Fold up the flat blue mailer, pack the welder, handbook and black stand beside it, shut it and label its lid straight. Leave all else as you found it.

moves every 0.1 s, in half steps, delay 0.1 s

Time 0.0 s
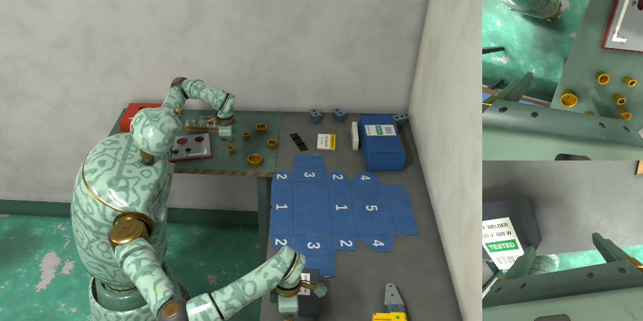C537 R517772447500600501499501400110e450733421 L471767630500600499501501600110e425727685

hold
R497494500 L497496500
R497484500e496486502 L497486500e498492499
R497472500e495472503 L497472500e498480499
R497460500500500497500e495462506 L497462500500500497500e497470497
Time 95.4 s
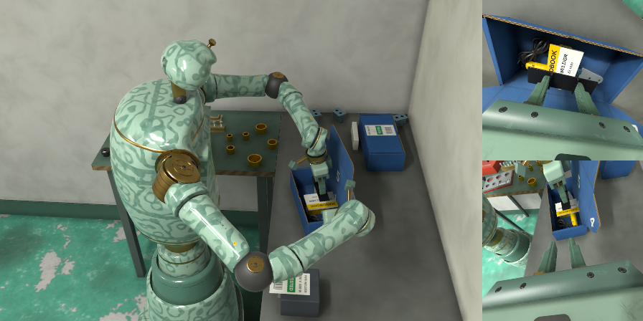C537 R555741512490567574599500513023e497711437 L552766570514599502487500599050e518700635

L503518500
L508538499
L507554498
L504554498
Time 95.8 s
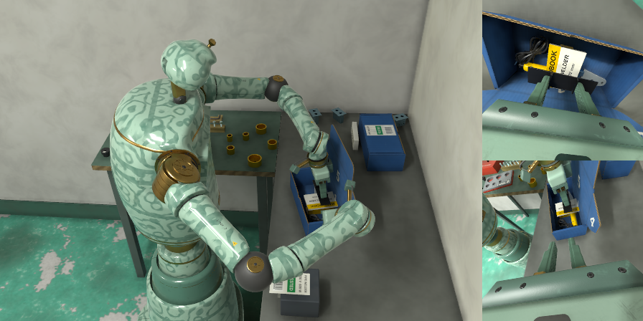C537 R555741512490567574599500513023e497711437 L554775569513599502487500599050e518705633

L498540499
L497524500
L500508500
L500502500
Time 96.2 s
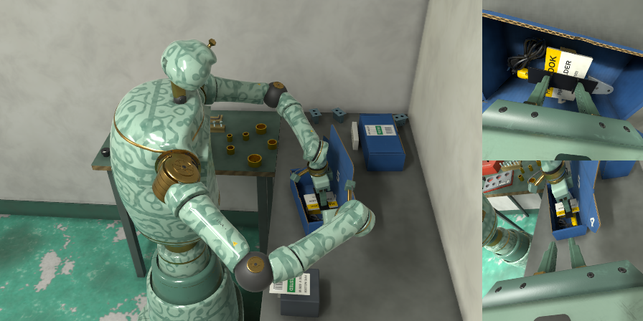C537 R555741512490567574599500513023e497711437 L554779569514599501487501599050e517709633

hold
hold
L499502502501500498516
hold
hold
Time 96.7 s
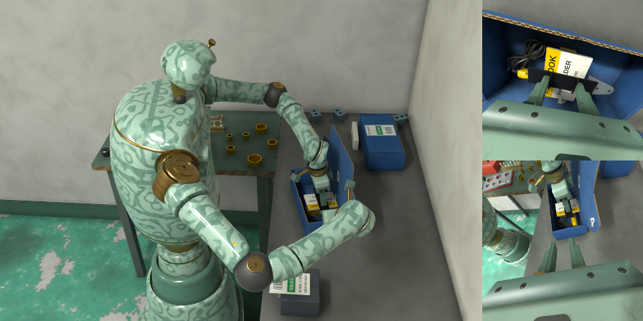C537 R555741512490567574599500513023e497711437 L554779569514599502487500599066e517709633

hold
L500488500
L500462500
L500438500
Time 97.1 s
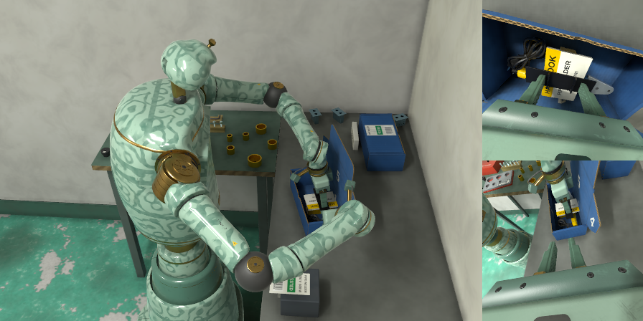C537 R555741512490567574599500513023e497711437 L554778569514599502487500599066e518707633

L500430500
L498448499
L498474499
L499494502
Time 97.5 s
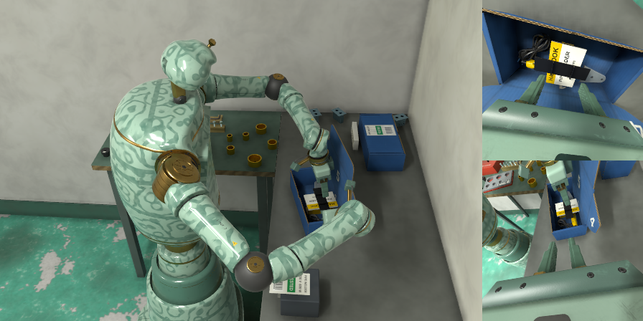C537 R555741512490567574599500513023e497711437 L554766569514599502487500599066e519700634

hold
hold
hold
B499500501
B491499509
